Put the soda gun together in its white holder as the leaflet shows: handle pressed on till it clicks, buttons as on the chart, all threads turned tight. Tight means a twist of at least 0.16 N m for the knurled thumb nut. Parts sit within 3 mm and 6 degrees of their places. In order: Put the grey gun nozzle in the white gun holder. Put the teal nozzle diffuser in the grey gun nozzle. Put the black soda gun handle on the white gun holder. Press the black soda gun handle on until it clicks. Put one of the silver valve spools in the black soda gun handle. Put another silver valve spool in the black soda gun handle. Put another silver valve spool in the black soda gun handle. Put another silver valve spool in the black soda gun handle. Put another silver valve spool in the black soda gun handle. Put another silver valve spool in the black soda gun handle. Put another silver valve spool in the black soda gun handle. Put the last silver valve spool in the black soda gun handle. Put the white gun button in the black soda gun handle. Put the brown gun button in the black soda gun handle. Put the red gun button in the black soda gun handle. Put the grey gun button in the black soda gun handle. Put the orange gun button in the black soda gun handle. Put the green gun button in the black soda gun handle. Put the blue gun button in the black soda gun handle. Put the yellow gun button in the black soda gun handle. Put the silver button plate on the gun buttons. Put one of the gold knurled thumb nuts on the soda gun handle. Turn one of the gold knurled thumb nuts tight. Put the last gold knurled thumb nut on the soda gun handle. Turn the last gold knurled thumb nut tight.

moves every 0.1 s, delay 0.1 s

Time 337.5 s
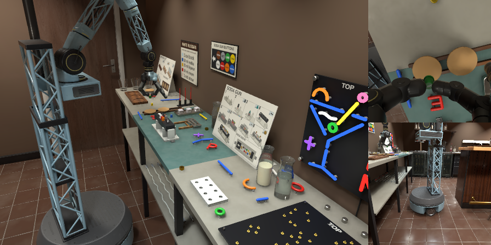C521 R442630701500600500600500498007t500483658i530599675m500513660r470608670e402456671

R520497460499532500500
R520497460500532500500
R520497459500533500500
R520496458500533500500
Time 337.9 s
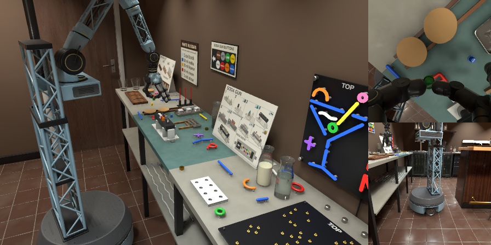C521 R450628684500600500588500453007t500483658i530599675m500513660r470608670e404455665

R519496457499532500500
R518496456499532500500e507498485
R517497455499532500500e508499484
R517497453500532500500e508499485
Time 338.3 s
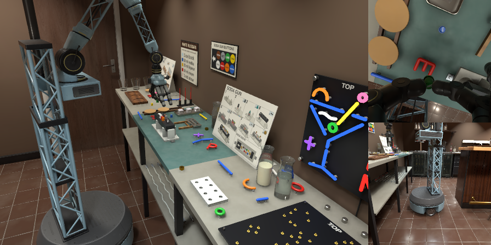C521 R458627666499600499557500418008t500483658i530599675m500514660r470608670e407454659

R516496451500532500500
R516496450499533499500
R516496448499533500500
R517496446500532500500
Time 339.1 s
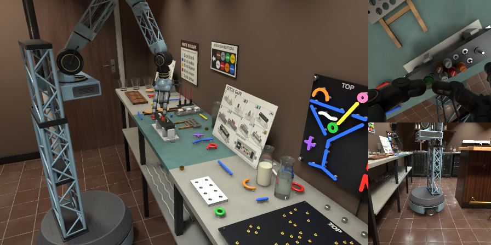C521 R472624623499600500469500405008t500483658i530599675m500514660r470608670e417457647

R510517465499517500500
R506521480
R502518492500502499500
R501509497
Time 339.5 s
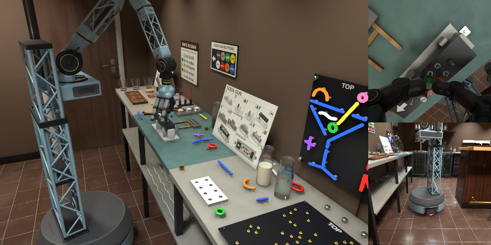C521 R475632613499600500455499411008t500483658i530599675m500514660r470608670e425463643

hold
hold
hold
R500500500
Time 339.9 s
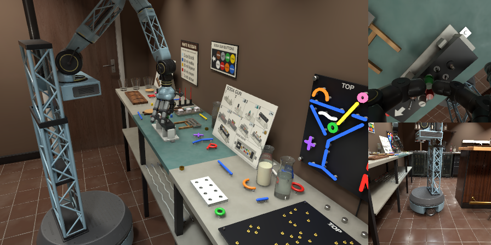C521 R475632613500600500455500411008t500483658i530599675m500514660r470608670e426463642

hold
R499502500
R499505500
R499506500
R499505500
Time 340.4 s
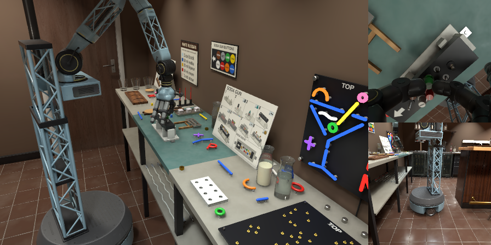C521 R475633613500600500455500411008t500483658i530599675m500514660r470608670e427464642

R499504501
R500504501
R500503500
hold
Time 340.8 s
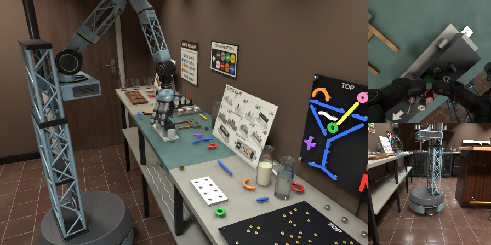C521 R475635613500600500455500411008t500483658i530599675m500514660r470608670e428465642

hold
hold
Ri500499500m500495498
Rt500502499m500498499
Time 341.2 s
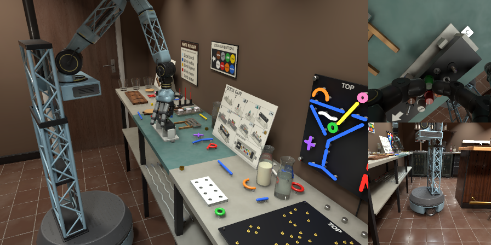C521 R475635613500600500455500411008t500483658i530599675m500514660r470608670e428465642

Rt500499500i500501500m500501500
Ri500501500
Rm500501500
Rt500498500m500502500
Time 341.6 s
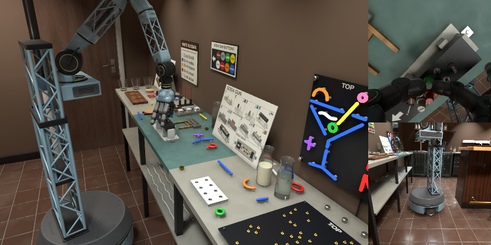C521 R475635613500600500455500411009t500482658i530599675m500514660r470608670e428464642

Rt500497500m500503500
Rt500497500i500508495m500504500r500505496
Ri500514491r500507495
Ri500519487r500513490
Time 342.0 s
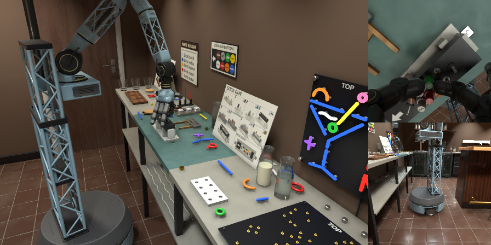C521 R475635613500600500455500411015t500479658i530603673m500517660r470609670e428465642

Ri500515489
Ri500512491r500509493
Ri500507494r500505495
Ri500504496r500504496
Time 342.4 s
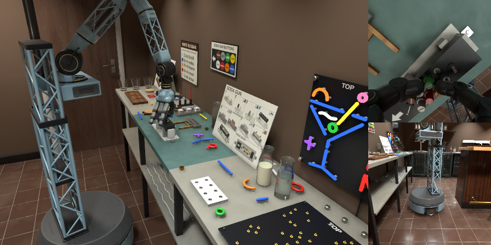C521 R475635613500600500455500411016t500479657i530622659m500519660r470621661e428465642

Ri500502498
Rm500501500r500503498
R500491504500499500500t500499500m500502500
R500480509500498500500
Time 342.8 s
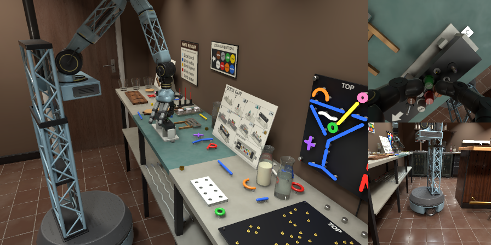C521 R475635613500600500455500411017t500479657i530625657m500519660r470625657e427464642

R501475522500491500500
R502480534499483501500
R503488545498475501500
R503495551498471500500
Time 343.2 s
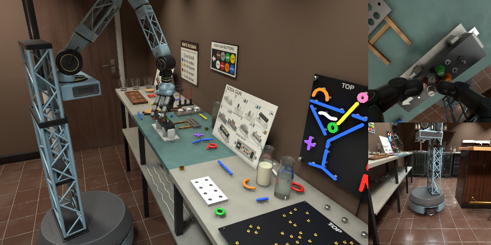C521 R475626623499600499471499404019t500478657i530625657m500520660r470625657e419459649

R503499551498469500500
R503500548498468500500
R503500547499468500500
R502500546499468500500
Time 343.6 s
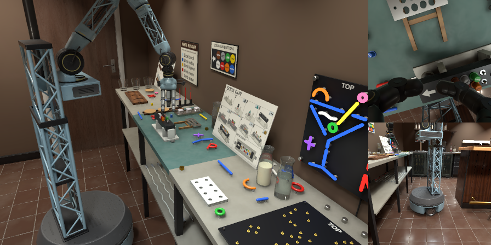C521 R477626643500600496516496401019t500478657i530625657m500520660r470625657e415459658

R502500546499468499500
R502500547499469499500
R502503547499469499500
R502506548499469499500
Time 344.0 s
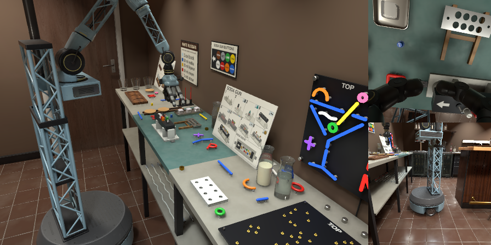C521 R477626663503600495558494418019t500478657i530625657m500520660r470625657e413460664

R502517542499472499500
R502528534500475499500
R501539521500483499500
R501543509501491499500
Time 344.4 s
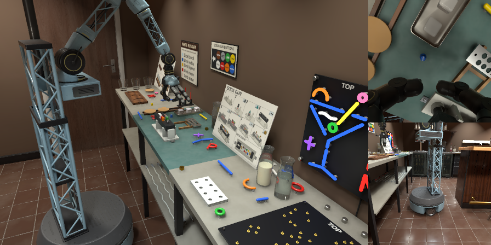C521 R478634679506600495585492447019t500478657i530625657m500520660r470625657e418467671

R500540503501497499500
R500532500
R500519499
hold
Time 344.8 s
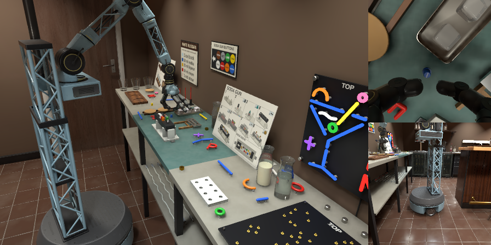C521 R478649680507600495587492452019t500478657i530625657m500520660r470625657e426476673

R500501499
hold
hold
R499505499
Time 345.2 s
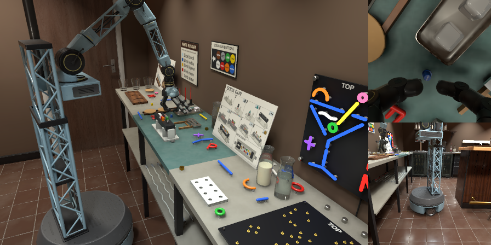C521 R478650680507600496587492451019t500478657i530625657m500520660r470625657e426476673

R498513498
R499518498
R500516499
R500510499
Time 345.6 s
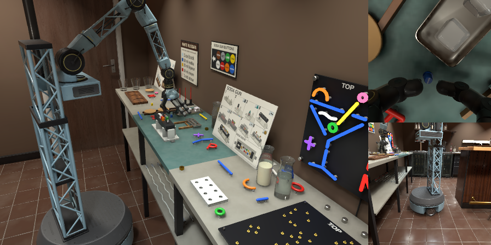C521 R478656680507600496587492451019t500478657i530625657m500520660r470625657e429481674

hold
hold
hold
Rt500503500m500497500
Rt500505500m500495500
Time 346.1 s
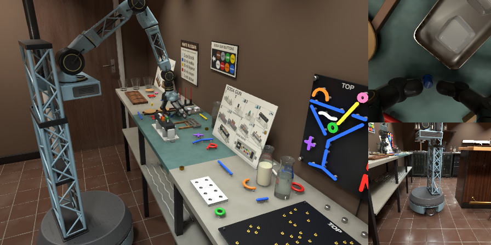C521 R478657679507600496587492451018t500478657i530625657m500520660r470625657e430481674

Rm500495500
Rt500504501m500495500
Rt500503501m500495500
Rt500499500m500499499
Rt500500498i500497502m500497497r500498502
